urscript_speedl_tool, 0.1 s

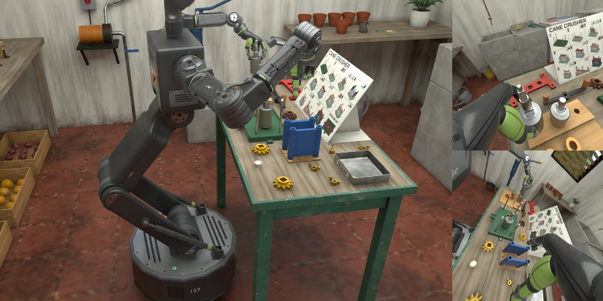R 227 498 1257, -2 100 -1, 18 1 98, 96, tips 15 -12 123, 24 105 124, 6 106 125, -10 41 66, -22 39 60. L 150 641 2038, 6 91 -42, -99 -1 -16, 48, tips 14 -14 124, 24 -77 125, 6 -78 125, -10 -41 56, -22 -41 51. Base. Camera 1615, 0 50 86, 100 0 0

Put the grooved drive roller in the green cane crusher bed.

speedl(in_tool([0.000, 0.000, 0.000, 0.00, 0.00, 0.00]), a=5) # right
rq_move(0) # right
set_thumb([0.000, 0.000, 0.000]) # right
set_index([0.000, 0.000, 0.000]) # right
set_middle([0.000, 0.000, 0.000]) # right
set_ring([0.000, 0.000, 0.000]) # right
set_little([0.000, 0.000, 0.000]) # right
speedl(in_tool([0.000, 0.000, 0.000, 0.00, 0.00, 0.00]), a=5) # left
rq_move(166) # left
set_thumb([0.020, -0.006, 0.002]) # left
set_index([0.000, 0.000, 0.000]) # left
set_middle([0.000, 0.000, 0.000]) # left
set_ring([0.002, -0.018, -0.005]) # left
set_little([-0.007, -0.018, -0.018]) # left
set_base([0.000, 0.000, 0.00])
